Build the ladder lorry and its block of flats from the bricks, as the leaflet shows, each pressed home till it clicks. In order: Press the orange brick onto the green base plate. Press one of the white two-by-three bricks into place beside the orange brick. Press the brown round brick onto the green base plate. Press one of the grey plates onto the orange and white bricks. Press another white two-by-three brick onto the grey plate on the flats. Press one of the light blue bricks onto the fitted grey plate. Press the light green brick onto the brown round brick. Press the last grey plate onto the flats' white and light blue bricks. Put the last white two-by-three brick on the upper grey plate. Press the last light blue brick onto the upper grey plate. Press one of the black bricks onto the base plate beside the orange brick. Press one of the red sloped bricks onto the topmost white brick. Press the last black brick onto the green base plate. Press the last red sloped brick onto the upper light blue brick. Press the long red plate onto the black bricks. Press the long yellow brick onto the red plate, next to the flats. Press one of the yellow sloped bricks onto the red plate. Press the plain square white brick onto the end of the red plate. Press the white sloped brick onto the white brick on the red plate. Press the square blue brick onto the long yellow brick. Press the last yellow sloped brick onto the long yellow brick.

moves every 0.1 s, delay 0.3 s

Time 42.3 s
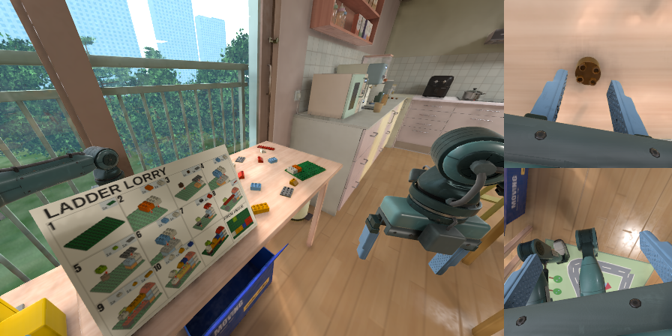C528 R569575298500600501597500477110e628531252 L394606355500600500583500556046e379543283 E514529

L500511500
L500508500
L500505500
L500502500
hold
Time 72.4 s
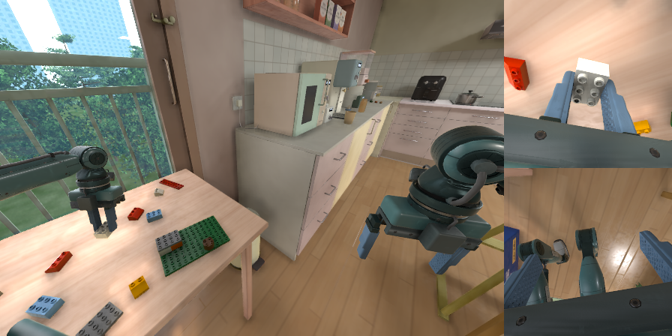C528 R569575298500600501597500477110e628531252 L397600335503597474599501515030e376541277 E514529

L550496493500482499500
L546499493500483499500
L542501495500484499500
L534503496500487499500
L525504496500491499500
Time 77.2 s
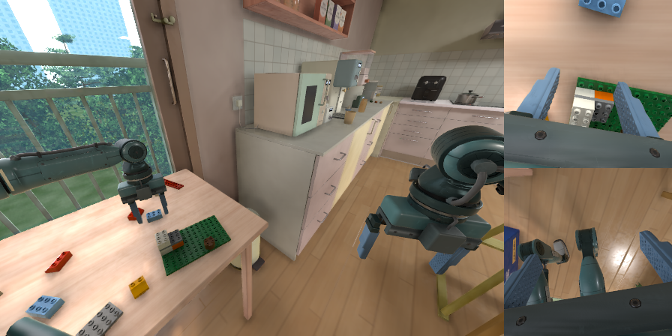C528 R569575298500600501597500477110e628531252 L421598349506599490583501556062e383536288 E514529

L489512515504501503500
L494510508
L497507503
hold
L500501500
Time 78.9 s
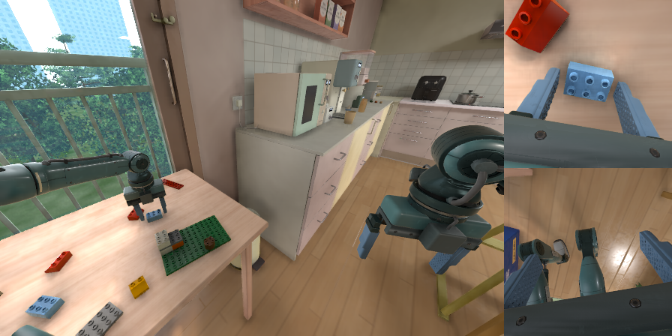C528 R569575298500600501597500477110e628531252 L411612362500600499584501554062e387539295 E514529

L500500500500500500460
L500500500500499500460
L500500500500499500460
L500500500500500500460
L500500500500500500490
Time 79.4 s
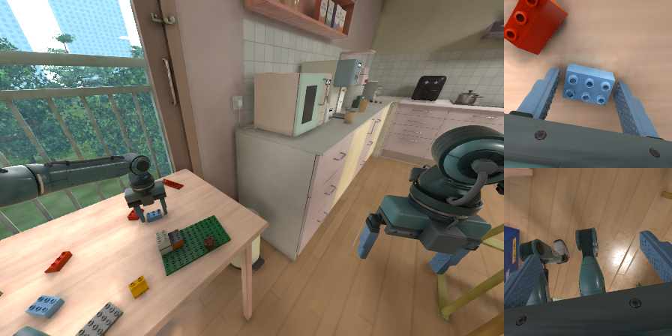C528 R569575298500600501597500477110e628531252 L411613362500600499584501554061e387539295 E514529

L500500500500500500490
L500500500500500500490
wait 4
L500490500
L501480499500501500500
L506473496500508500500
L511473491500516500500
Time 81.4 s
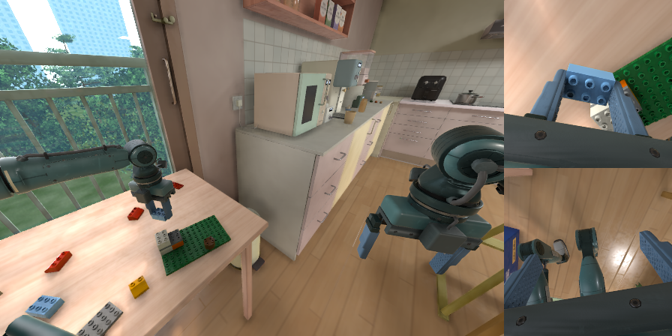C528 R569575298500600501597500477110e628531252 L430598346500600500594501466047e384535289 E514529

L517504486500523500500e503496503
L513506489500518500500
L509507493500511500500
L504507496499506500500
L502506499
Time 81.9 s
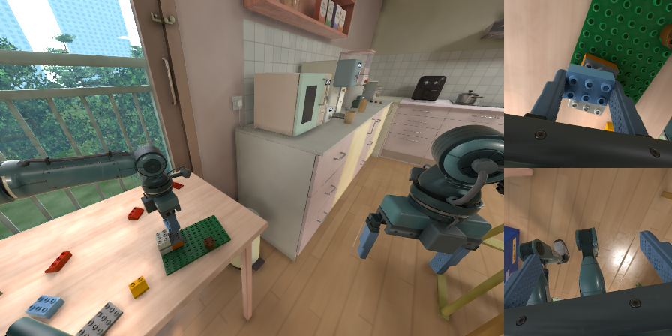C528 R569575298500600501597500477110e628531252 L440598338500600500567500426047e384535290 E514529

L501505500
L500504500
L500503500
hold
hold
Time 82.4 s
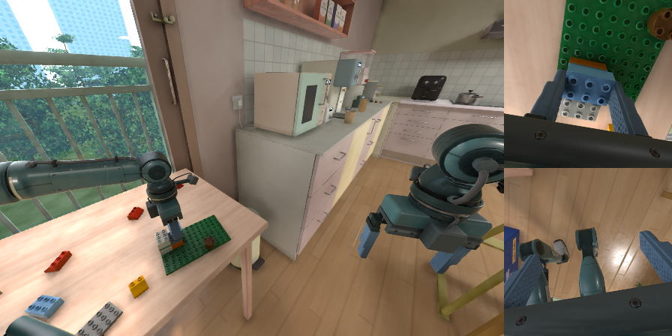C528 R569574298500600501597500477110e628531252 L443602336500600500559500419047e385535291 E514529

hold
L496501499
L494503498
L495503498
L498503499
L500503500
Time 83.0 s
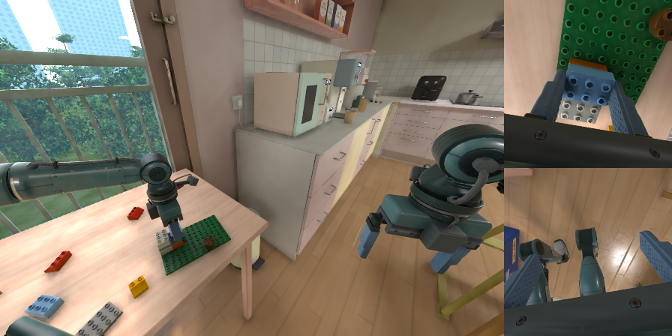C528 R569574298500600501597500477110e628531252 L442602336500600500559500419047e384535290 E514529

L500504500
L500507500
L500510500
L500513500
L500514500
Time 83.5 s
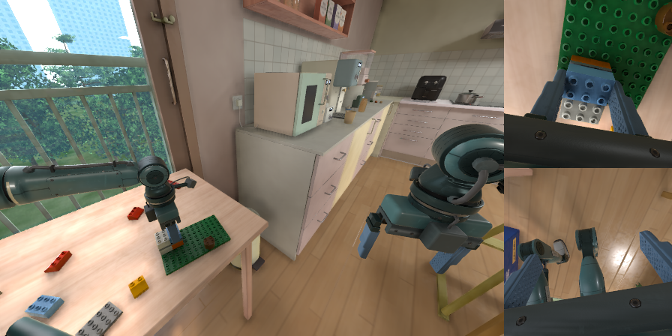C528 R569574298500600501597500477110e628531252 L441604335500600500559500419047e384536290 E514529

L500515500500500500500
hold
hold
L500508500
L500502500500500500510
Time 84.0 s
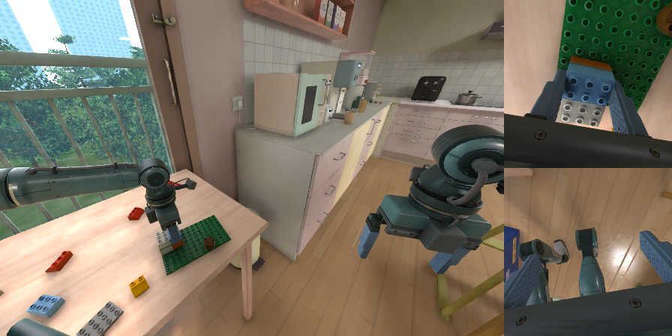C528 R569575298500600501597500477110e628531253 L441605336500600500559500419047e384536291 E514529

L500501500501500500508
L500500500
hold
hold
hold
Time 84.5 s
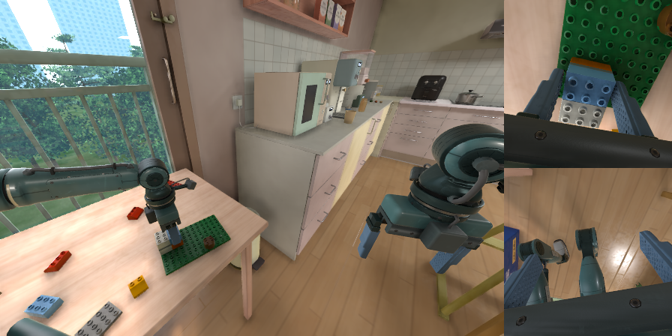C529 R569574298500600501597500477110e628531252 L441605335500600501559501419055e384536290 E514529

R506498501500505500500 L500491500
R514496503499510500500 L501482500
R523493505499517500500 L507472498
R530491506499521501460 L514466496
R535488508499526501460 L523462494499500500500e510482510
R539487509499528501460 L530461492
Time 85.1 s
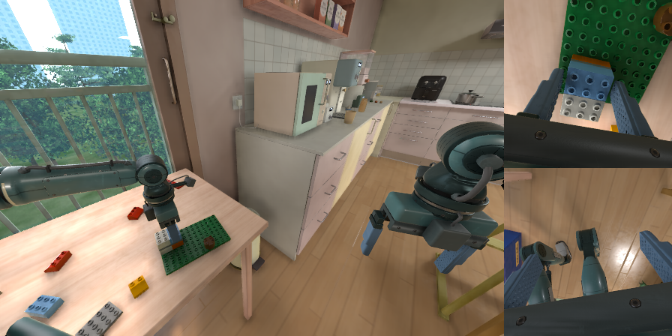C528 R573573299500600500595500468110e629531250 L442600335500600501559501419055e384535289 E514529

R540488508498529500460 L533461490
R541489508498530501460 L534461489
R540489509499530501465 L535461490
R539490509499529501500e502496491 L535463490
R536492508500527501500 L533467491499500500500
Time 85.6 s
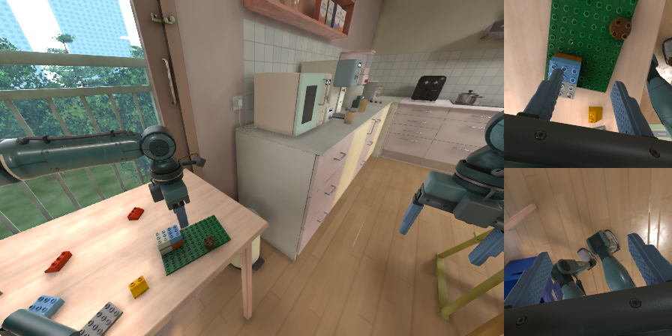C528 R592567303498600498569500428077e632532242 L455580331500600501559500419055e391526296 E514529

R532495506500523500500 L529473491
R525498505500518500500 L524481493e519483507
R517501504500513500500 L518488495
R510503502500508500500 L511496497
R505504501 L505502499
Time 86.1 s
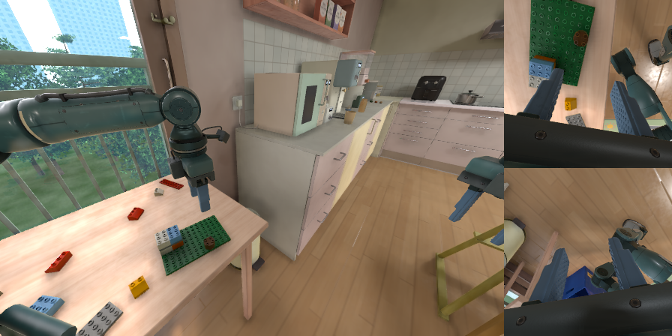C528 R610563307494600499528500404046e633531239 L472563327500600500559500419055e403515303 E514529

R501502501500501500500
L501501500
hold
R500500500
B500500501
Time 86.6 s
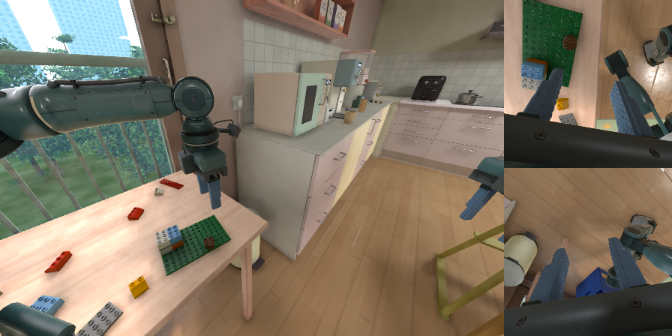C528 R614564308494600499518500402046e633531238 L476562326500600500559500419055e405514304 E514529

B499501506
B498503514
B496505525
B495507536
B493509546
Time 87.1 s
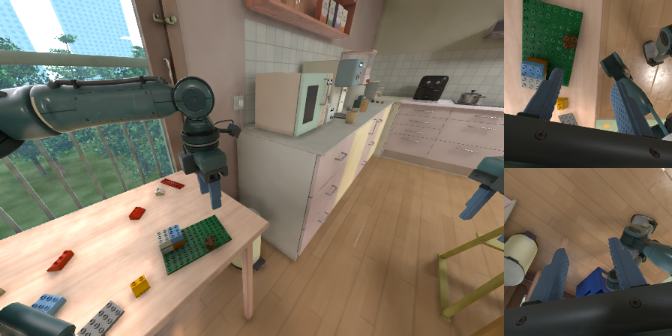C528 R614564308494600499518500402046e633531238 L476562326500600500559500419055e406514304 E514529

B491510556
B490512563
B489513569
B488514575
B487514580
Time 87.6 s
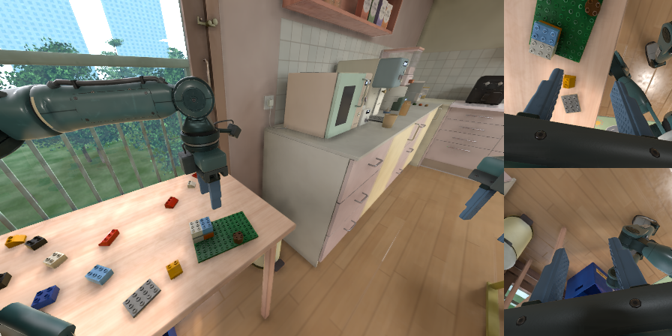C528 R614564308494600499518500402046e633531238 L476562326500600500559500419055e405514304 E514529

B487514582
B487515583
B487515583
B487515582
B488514579
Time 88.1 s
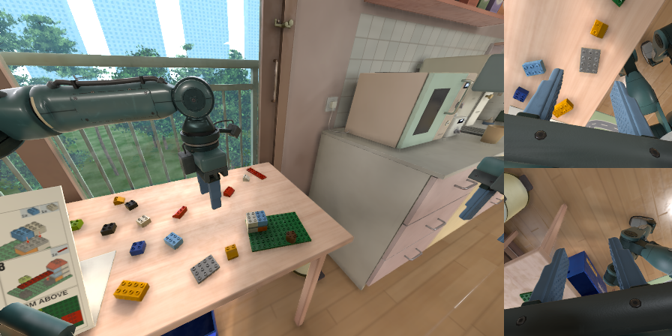C529 R614564308494600499518500402046e633531238 L476562326500600500559500419055e405514304 E514529

B489513574
L500500500 B490512568
B490511561
B492510553
B493509544
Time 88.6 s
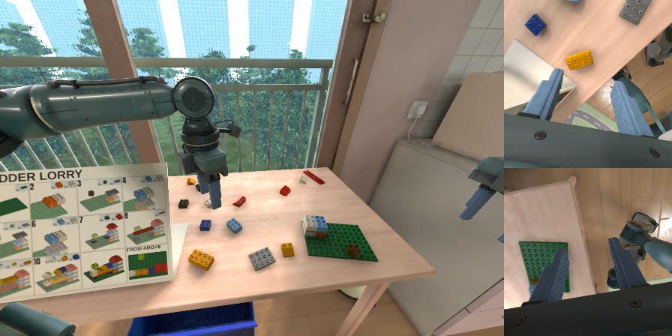C529 R614564308494600499518500402046e633531238 L476562326500600500559500419055e406514304 E514529

B495507534
B496505524
B498502513
B500501506
B502502509
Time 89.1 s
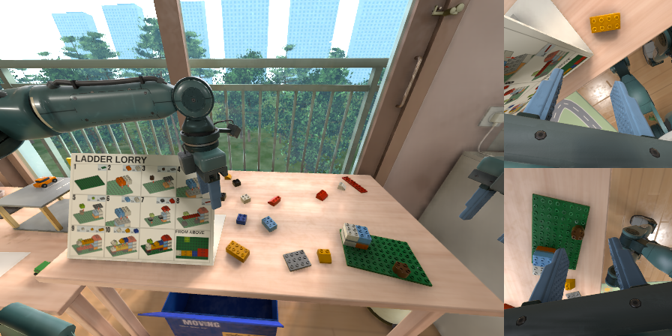C528 R614564308494600499518500402046e633531238 L476562326500600500559500419055e406514304 E514529

B503505520
B504507532
B506510543
B507512552
B508514561
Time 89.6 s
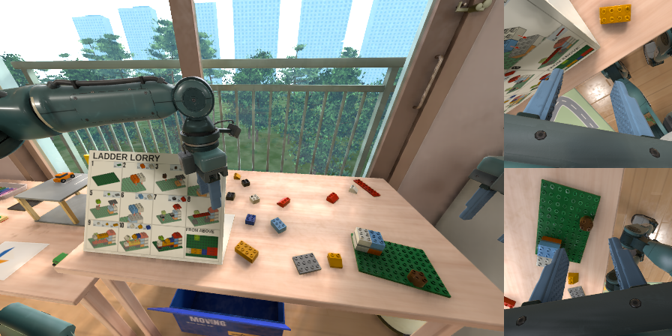C528 R614564308494600499518500402046e633531238 L476562326500600500559500419055e406514304 E514529

B508516568
B509517573
B510518578
B510519582
B510519583
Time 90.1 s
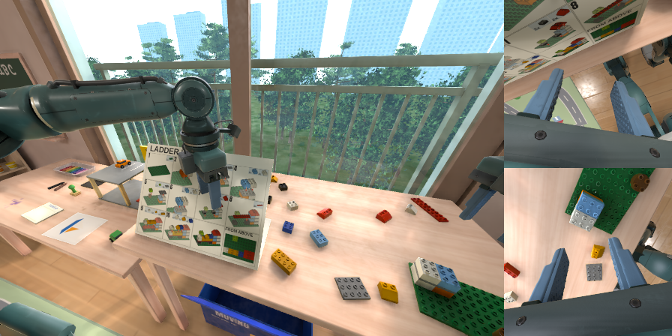C528 R614564308494600499518500402046e633531238 L476562326500600500559500419055e405514304 E514529

B510519583
B510519581
B510518578
B510517573
B509515566
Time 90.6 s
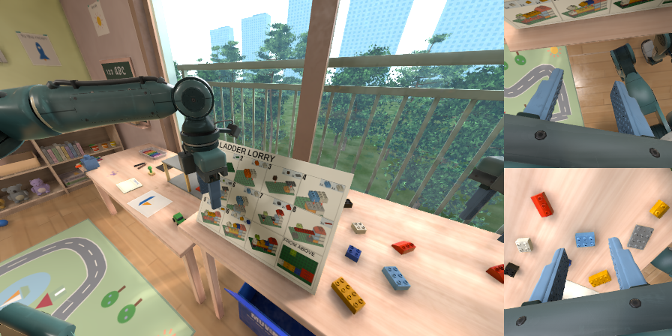C529 R614564308494600499518500402046e633531238 L476562326500600500559500419055e405514304 E514529

B507514559
B506512551
B505510541
B504507530
B503504519
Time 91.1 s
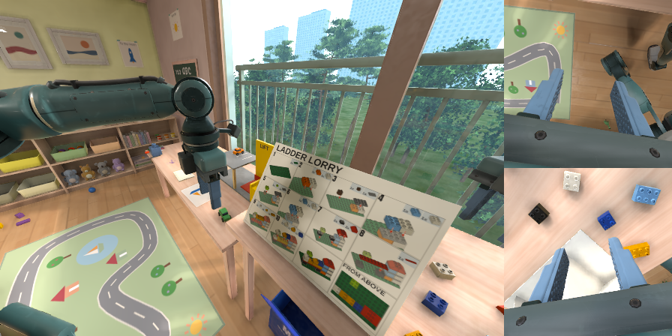C529 R614564308494600499518500402046e634531235 L476562326500600500559500419055e408514305 E514529

hold
hold
hold
hold
hold
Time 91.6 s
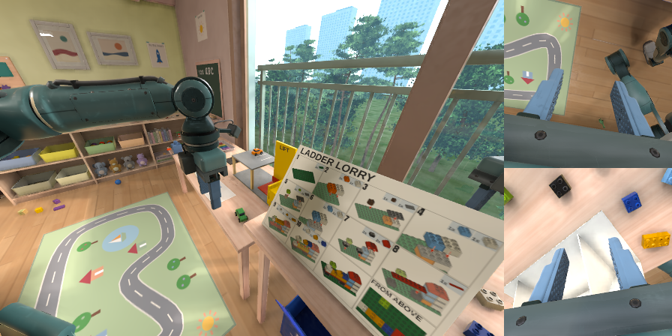C529 R614564308494600499518500402046e633531238 L476562326500600500559500419055e405514304 E514529

hold
R501505507500505501500
R502511515500511502500
R503519524500518503500
R505524530500523503500
R506529537500527504500
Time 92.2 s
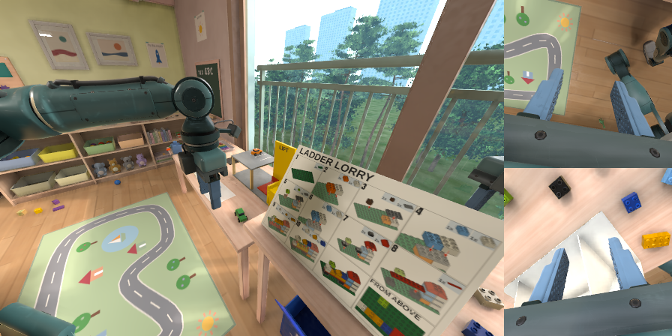C528 R614565310493600500514500401046e632532240 L476562326500600500559500419055e406514304 E514529

R506532541501530505500
R506534542502532505500
R506534542503532504500
R507534542503531503500
R507534541503530503500
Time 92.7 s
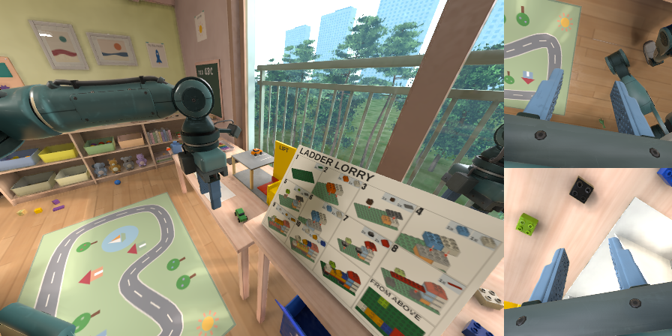C528 R616577325486599503474500403046e629535249 L476562326500600500559500419055e406514304 E514529

R506533537504528503500
R505529531504524502500
R503523523503518501500
R502518516502512501500
R502512509502506500500
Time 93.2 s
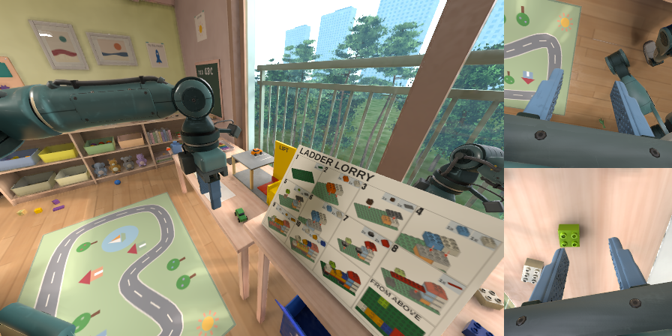C529 R619596348484597517425499434046e622543264 L476562326500600500559500419055e405514304 E514529

R501506504
R500502501501501500500
R500501500
R500500500500500500500
R500500500
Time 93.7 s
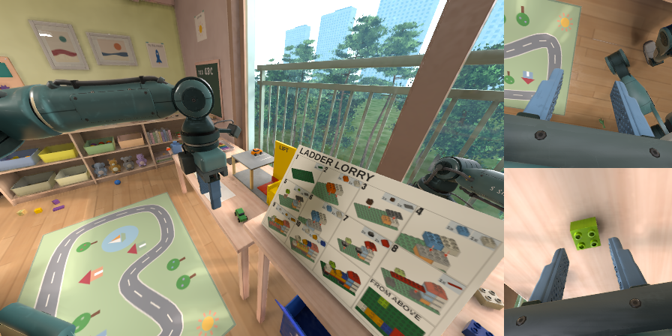C528 R620604354486597522416500446046e619546267 L476562326500600500559500419055e405514304 E514529

hold
R500504501
R499508501
R499512501
R500514501
R500514500e499502501
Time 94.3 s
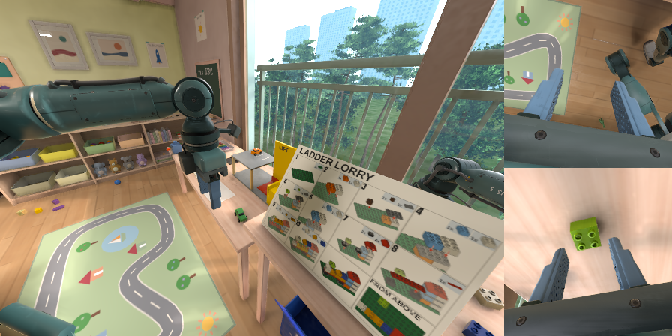C528 R620604354486597522416500446046e619546267 L476562326500600500559500419055e406514304 E514529

R500511500
R500506500
R500504500
hold
hold
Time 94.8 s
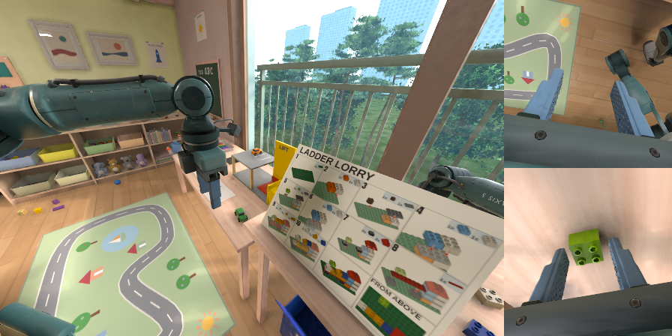C528 R620610354486597522416500446046e619548268 L476561326500600500559500419055e406513304 E514529

R500500500500500500460
R500500500500500500460
R500500500500500500460
hold
hold
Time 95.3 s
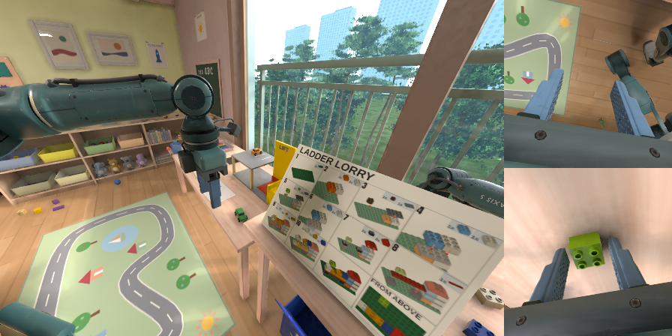C528 R620611354486597522416500446036e619548268 L476561326500600500559500419055e406513304 E514529

hold
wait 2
R500491500
R500483498
R504478486499500500500
R509480471
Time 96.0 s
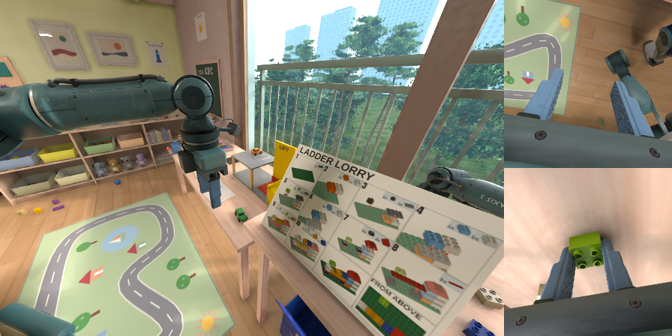C528 R620611354486597522416500446030e619548268 L476561326500600500559500419055e406513304 E514529

R513482457498499499500
R514484451498498499500
R515485449497498499500
R515485449497499499500
R515485448497499499500
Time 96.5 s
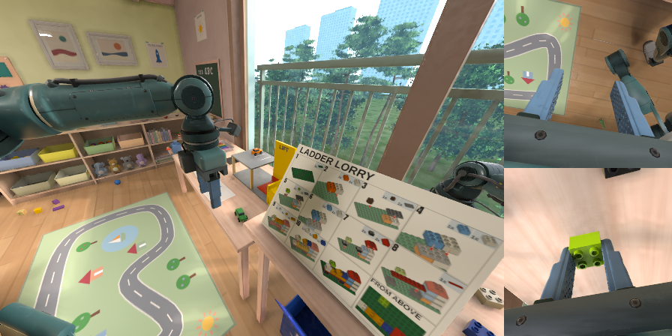C528 R624601341487597520416501446030e626543257 L476561326500600500559500419055e406513304 E514529

R515487448497498499500
R516487447497498499500
R515487448497499499500
R515488448497499499500
R515489449497498499500
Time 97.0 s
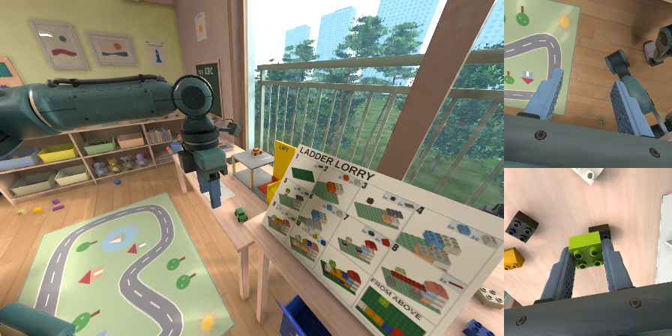C528 R632593314490598516418501443030e635541233 L476561326500600500559500419055e406513304 E514529

R515491451
R513493456498499499500
R510497465498499499500
R508501474
R505504483
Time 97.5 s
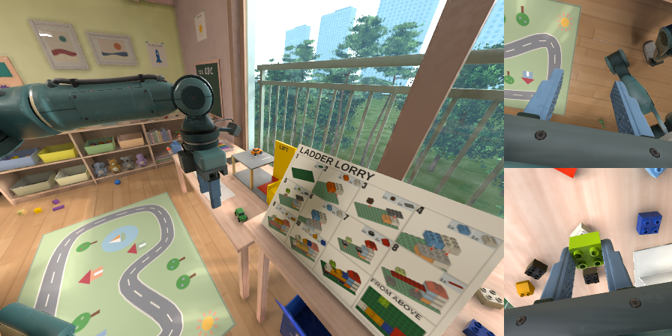C528 R641587286492599512419500442030e635543206 L476561326500600500559500419055e406513304 E514529

R502505491499500500500
R501503497
hold
hold
hold
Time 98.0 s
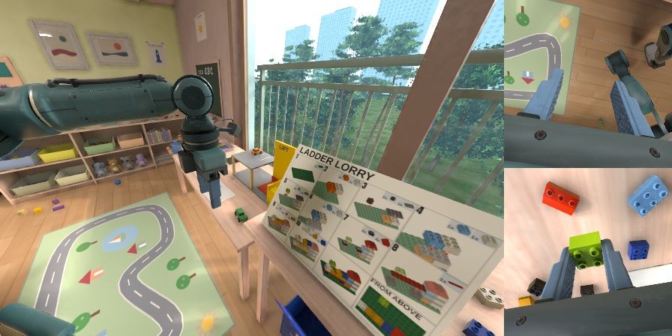C528 R643589278492599510419500441030e633544199 L476561326500600500559500419055e406513304 E514529

B496500495
B486502481
R500500499 B471504463
B459507447
B452508439
B453508439
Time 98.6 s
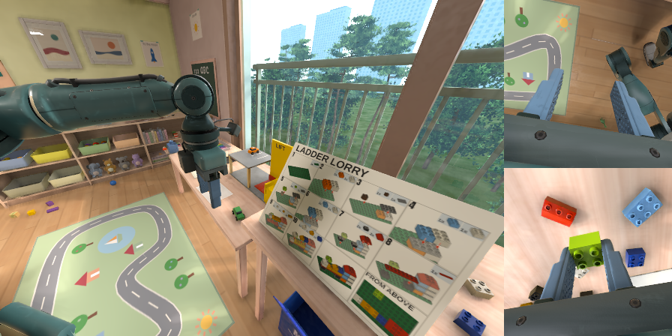C529 R643589278492599510419499441030e634544202 L476561326500600499559500419055e405513303 E514529

B460506448
B472504462
B487502482
hold
hold
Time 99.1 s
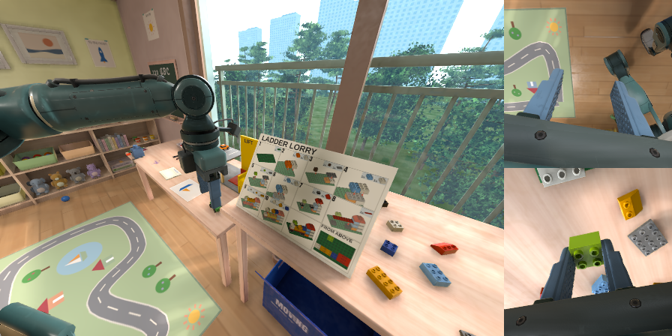C528 R643589278492599511419500441030e633544199 L476561326500600500559500419055e406513304 E514529

hold
hold
hold
E499500
E488502
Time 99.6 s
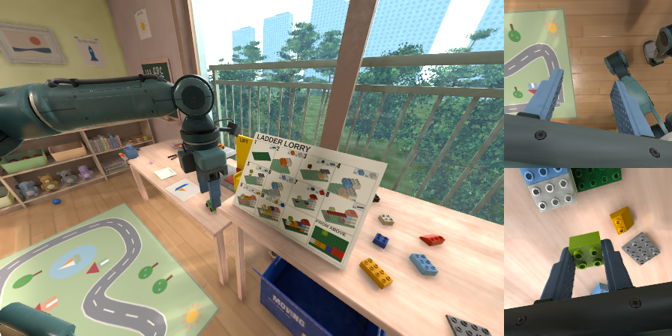C528 R643589278492599510419500441030e634544199 L476561326500600500559500419055e406513304 E514529

E465507
E433513
E401519
E372524
E351528
E339530
E336531
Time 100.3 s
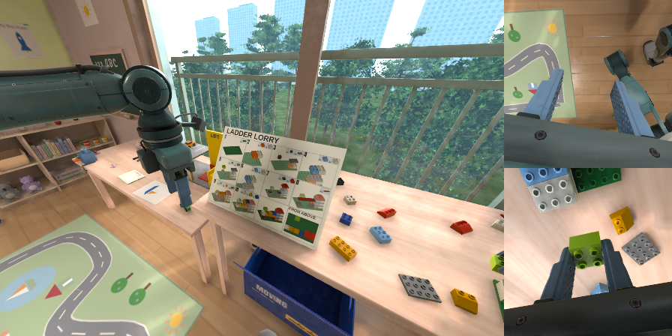C531 R629588308490599508434500425030e636543229 L455560318500600500575500434055e391512281 E501531

E343529
E359526
E384522
E417516
E451509
